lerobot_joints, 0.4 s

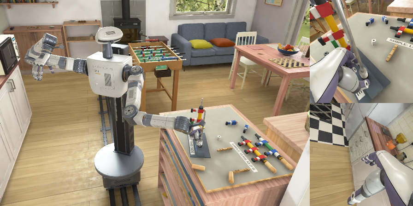R joints 116 73 -63 133 -81 104 -119, 360 -270 355, 0 0 -100, 100 0 0, 96, tips 15 -12 123, 21 106 124, 4 106 125, -13 107 122, -28 104 102. L joints 67 13 75 73 -104 -85 105, 333 727 86, -1 42 -91, 100 0 -2, 21, tips 15 -22 124, 15 -71 125, 7 -44 74, -10 -40 66, -21 -39 60. Torso joints 643. Base. Camera 1413 811 932, -82 -28 -49, -33 94 2
{"right_j1.pos": 116.2, "right_j2.pos": 72.9, "right_j3.pos": -62.8, "right_j4.pos": 133.2, "right_j5.pos": -80.6, "right_j6.pos": 104.4, "right_j7.pos": -119.3, "right_grip.pos": 100, "right_thumb_x.pos": 14.9, "right_thumb_y.pos": -12.0, "right_thumb_z.pos": 123.1, "right_index_x.pos": 21.1, "right_index_y.pos": 105.7, "right_index_z.pos": 124.2, "right_middle_x.pos": 3.9, "right_middle_y.pos": 106.3, "right_middle_z.pos": 125.3, "right_ring_x.pos": -12.5, "right_ring_y.pos": 106.7, "right_ring_z.pos": 121.6, "right_little_x.pos": -28.1, "right_little_y.pos": 104.4, "right_little_z.pos": 102.2, "left_j1.pos": 66.9, "left_j2.pos": 13.3, "left_j3.pos": 75.2, "left_j4.pos": 73.5, "left_j5.pos": -103.5, "left_j6.pos": -84.8, "left_j7.pos": 104.8, "left_grip.pos": 21, "left_thumb_x.pos": 14.8, "left_thumb_y.pos": -21.9, "left_thumb_z.pos": 124.3, "left_index_x.pos": 15.4, "left_index_y.pos": -71.3, "left_index_z.pos": 125.5, "left_middle_x.pos": 6.6, "left_middle_y.pos": -43.7, "left_middle_z.pos": 74.2, "left_ring_x.pos": -10.2, "left_ring_y.pos": -40.5, "left_ring_z.pos": 66.2, "left_little_x.pos": -21.5, "left_little_y.pos": -39.4, "left_little_z.pos": 59.8, "t1.pos": 642.8, "forward.pos": 0.0, "left.pos": 0.0, "turn_left.pos": 0.0}

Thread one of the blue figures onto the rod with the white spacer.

{"right_j1.pos": 116.2, "right_j2.pos": 73.0, "right_j3.pos": -62.7, "right_j4.pos": 133.3, "right_j5.pos": -80.5, "right_j6.pos": 104.4, "right_j7.pos": -119.2, "right_grip.pos": 100, "right_thumb_x.pos": 14.9, "right_thumb_y.pos": -12.0, "right_thumb_z.pos": 123.1, "right_index_x.pos": 21.1, "right_index_y.pos": 105.6, "right_index_z.pos": 124.3, "right_middle_x.pos": 3.9, "right_middle_y.pos": 106.3, "right_middle_z.pos": 125.3, "right_ring_x.pos": -12.6, "right_ring_y.pos": 106.7, "right_ring_z.pos": 121.6, "right_little_x.pos": -28.2, "right_little_y.pos": 104.3, "right_little_z.pos": 102.2, "left_j1.pos": 69.9, "left_j2.pos": 7.3, "left_j3.pos": 71.8, "left_j4.pos": 85.1, "left_j5.pos": -104.7, "left_j6.pos": -85.1, "left_j7.pos": 90.6, "left_grip.pos": 22, "left_thumb_x.pos": 15.0, "left_thumb_y.pos": -21.6, "left_thumb_z.pos": 124.3, "left_index_x.pos": 15.4, "left_index_y.pos": -71.2, "left_index_z.pos": 125.4, "left_middle_x.pos": 6.6, "left_middle_y.pos": -43.5, "left_middle_z.pos": 74.5, "left_ring_x.pos": -10.3, "left_ring_y.pos": -40.1, "left_ring_z.pos": 65.9, "left_little_x.pos": -21.2, "left_little_y.pos": -39.4, "left_little_z.pos": 60.0, "t1.pos": 642.9, "forward.pos": 0.0, "left.pos": 0.1, "turn_left.pos": 0.0}
